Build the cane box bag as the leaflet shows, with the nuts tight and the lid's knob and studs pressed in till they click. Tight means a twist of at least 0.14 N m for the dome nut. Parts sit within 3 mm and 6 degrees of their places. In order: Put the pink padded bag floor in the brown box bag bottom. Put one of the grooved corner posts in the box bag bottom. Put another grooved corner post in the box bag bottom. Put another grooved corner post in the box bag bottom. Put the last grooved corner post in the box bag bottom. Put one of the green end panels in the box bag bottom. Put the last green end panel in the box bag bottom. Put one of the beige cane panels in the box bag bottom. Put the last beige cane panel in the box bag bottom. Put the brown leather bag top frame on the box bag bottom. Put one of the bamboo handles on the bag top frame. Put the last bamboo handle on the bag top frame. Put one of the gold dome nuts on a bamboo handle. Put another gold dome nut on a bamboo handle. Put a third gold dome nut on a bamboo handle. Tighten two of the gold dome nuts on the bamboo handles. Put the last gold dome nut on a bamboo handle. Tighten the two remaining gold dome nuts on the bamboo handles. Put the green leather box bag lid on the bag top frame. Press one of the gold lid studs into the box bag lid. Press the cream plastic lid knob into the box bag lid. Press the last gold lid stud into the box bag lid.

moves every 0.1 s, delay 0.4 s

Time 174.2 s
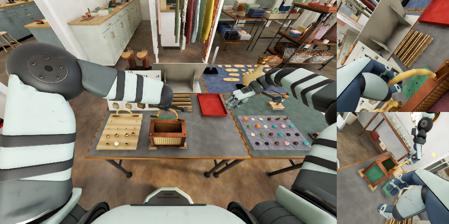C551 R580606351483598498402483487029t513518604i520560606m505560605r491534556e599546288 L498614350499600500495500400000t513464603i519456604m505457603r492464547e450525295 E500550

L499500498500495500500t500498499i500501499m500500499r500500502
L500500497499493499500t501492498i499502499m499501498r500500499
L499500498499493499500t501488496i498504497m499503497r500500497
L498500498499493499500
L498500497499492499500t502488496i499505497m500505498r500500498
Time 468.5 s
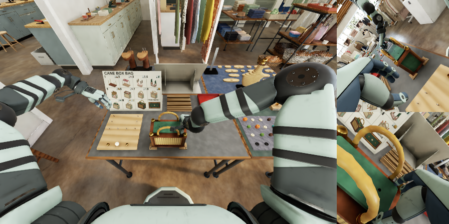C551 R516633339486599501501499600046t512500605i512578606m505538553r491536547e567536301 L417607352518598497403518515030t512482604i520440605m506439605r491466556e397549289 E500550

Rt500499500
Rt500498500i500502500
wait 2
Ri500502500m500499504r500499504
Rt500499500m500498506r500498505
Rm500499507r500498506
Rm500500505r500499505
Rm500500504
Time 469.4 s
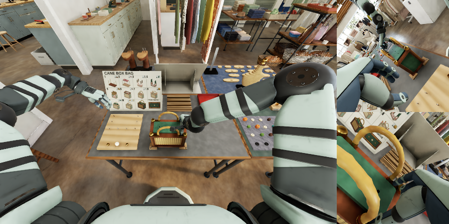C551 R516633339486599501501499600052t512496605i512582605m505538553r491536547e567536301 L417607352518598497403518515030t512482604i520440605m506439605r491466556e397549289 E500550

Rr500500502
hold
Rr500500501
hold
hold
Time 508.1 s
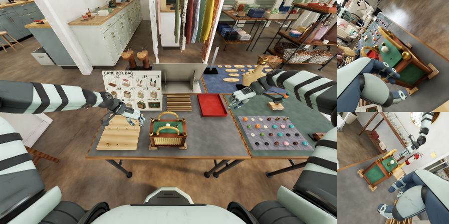C551 R581606350482598498402482488017t513518604i513561606m505536562r492534556e601545286 L454626337500600500401500489024t513479605i520442605m505442605r491466555e408532288 E500550

L449530489500488500500
L449530489500488500500
L451529489500488501500
L459524491500490501500
L469518493500493500500
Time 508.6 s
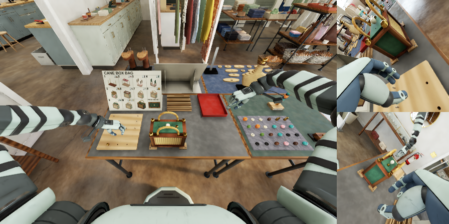C551 R581606350483598498402482488017t513518604i513561606m505536562r492534556e601545287 L426643332500600500406500467024t513479605i520442605m505442605r491466555e393541280 E500550

L483509496500496500500
hold
L501499499
Le499501499
hold
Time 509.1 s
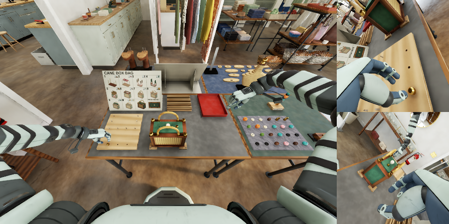C551 R581606350483598498402483488017t513518604i513561606m505536562r492534556e601545287 L404656328501600500413500450024t513479605i520442605m505442605r491466555e384552274 E500550

hold
hold
hold
L501499499
L502499500
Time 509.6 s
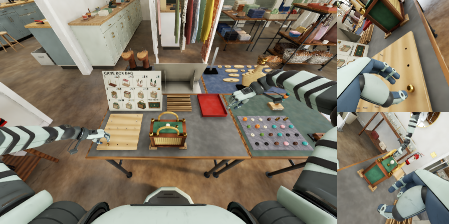C551 R581606350483598498402482488017t513518604i513561606m505536562r492534556e601545287 L403656328500600500413500450024t513479605i520442605m505442605r491466555e383553274 E500550

hold
L501499499
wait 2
L500512498t500499500i500501500m500501500
L500524498
L500524498
L500516499i500501500
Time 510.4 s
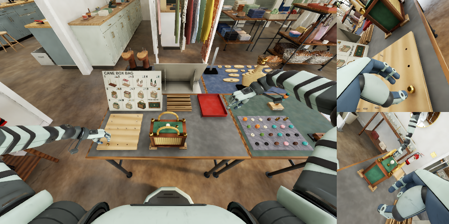C551 R581606350483598498402482488017t513518604i513561606m505536562r492534556e601545287 L404656328500600500413500450024t513479605i520442605m505442605r491466555e383553274 E500550

L500508499
hold
hold
Lt500498500i500501500m500502500
Lt500494500i500505500m500505500
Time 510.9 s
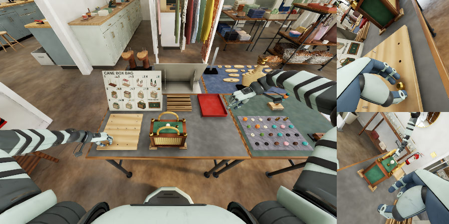C551 R581606350483598498402483488017t513518604i513561606m505536562r492534556e601545287 L404666327500600500413500450023t513478605i520443605m505443605r491466555e384560277 E500550

Lm500505500
Lt500494500i500505500m500505500
Lt500494500i500505500m500505500
L500500499t500494498i500502499m500503499
Lt501487495i499505498m500505497r500500498
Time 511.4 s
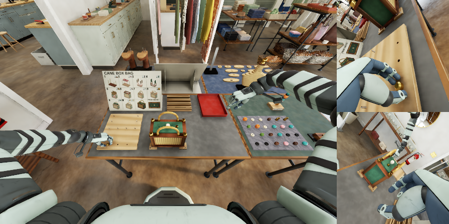C551 R581606350483598498402482488017t513518604i513561606m505536562r492534556e601545287 L404666328500600500413500450020t513477605i520445605m505445605r491466555e383561277 E500550

Lt502480492i498507497m500508495
Li498508497m500509495r500500497
hold
Lm499510496r500500498
Lr500500498
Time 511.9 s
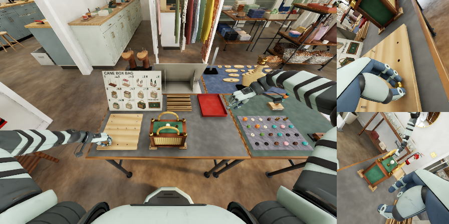C551 R581606350483598498402482488017t513518604i513561606m505536562r492534556e601545287 L404666328500600500413500450010t513472605i520450605m505449605r491466555e383561278 E500550

Lr500500498
hold
Lt501483493m500509496r500500498
L500498499
L500496499
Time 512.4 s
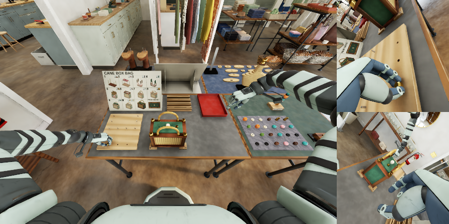C551 R581606350483598498402483488017t513518604i513561606m505536562r492534556e601545287 L404666328500600500413500450008t513470604i519450605m505450605r492466552e383561277 E500550

L501495499i499508497r500499498
L501495499
L500494499
L500492499
L502490499t500484494r500499499
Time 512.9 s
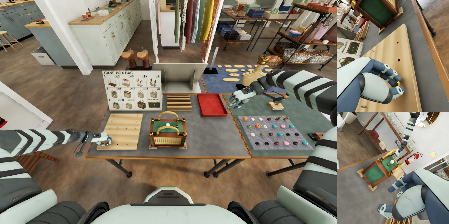C551 R581606350483598498402482488017t513518604i513561606m505536562r492534556e601545287 L404666328500600500413500450008t513470604i519450605m504450605r492466549e383560277 E500550

L512483501500503500500
L525476504500506500500
L538472507500509500500
L547470508500511500500e517479513
L551470508500512500500e520479514
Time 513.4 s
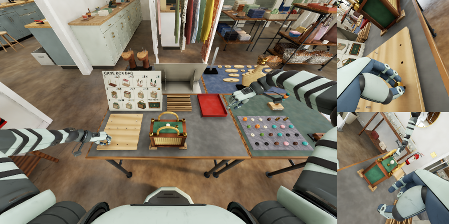C551 R581606350483598498402482488017t513518604i513561606m505536562r492534556e601545287 L404662328500600500413500450007t513470604i520451605m504450605r491465547e383557276 E500550

L551470509500512500500e523480516
L551469509500512500500e525481516
L551470508500512500500e526483515
L551470508500512499500
L550470509500511499500
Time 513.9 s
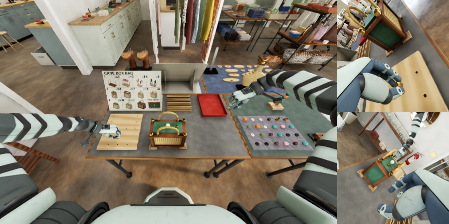C551 R581606350483598498402482488017t513518604i513561606m505536562r492534556e601545287 L425648331500600500406500466008t512470604i520451604m504450605r491464547e391546281 E500550

L551471509500511500500
L553475507500511500500
L555487504
L555499500500502499500
L546506499
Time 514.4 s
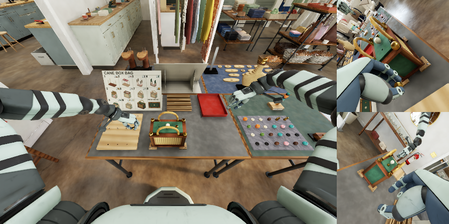C551 R581606350483598498402482488017t513518604i513561606m505536562r492534556e601545286 L453631337500600500401500488008t512470604i520451604m504450605r491464547e405535288 E500550

L533509498
L517506498
L504501499
L499499499
hold
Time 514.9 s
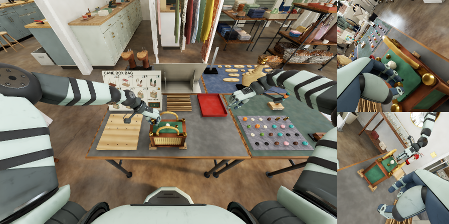C551 R580606350482598498402482488017t513518604i513561606m505536562r492534556e601545286 L481626339500600499400500498008t512470604i520451604m504450605r491464547e422534297 E500550

hold
hold
hold
hold
L497500498
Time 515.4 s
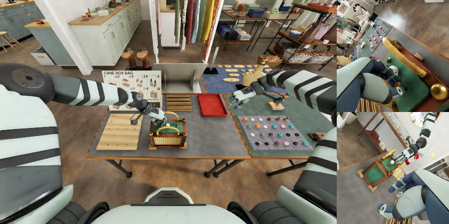C551 R580606350483598498402482488017t513518604i513561606m505536562r492534556e601545286 L486628338500600500400500498008t512470604i520451604m504450605r491464547e425535299 E500550

hold
L498499499
hold
hold
L498501499
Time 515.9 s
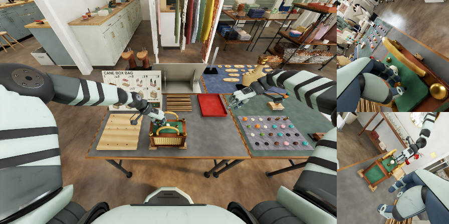C551 R580606350482598498402482488017t513518604i513561606m505536562r492534556e601545286 L486628338500600500400500498008t512470604i520451604m504450605r491464547e425535299 E500550

L497503499
L498503499m500510495
L499502499
L499501498
hold
hold
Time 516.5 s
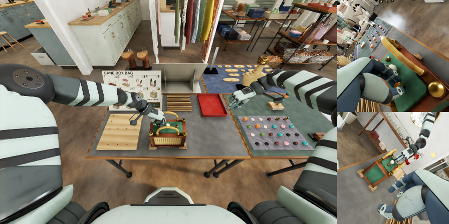C551 R580606350482598498402482488017t513518604i513561606m505536562r492534556e601545286 L485629338500600500400500498008t512470604i520451604m504450605r491464547e425535299 E500550

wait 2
L499500499
L499501499
L499502499
L499503499
L499503499
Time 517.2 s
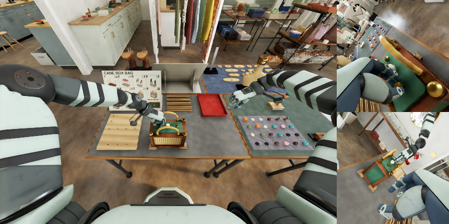C551 R580606350482598498402482488017t513518604i513561606m505536562r492534556e601545286 L485629338500600500400500498008t512470604i520451604m505450605r491464547e425536299 E500550

L499503499
L499503499
L499502499
L499502499
L499502499
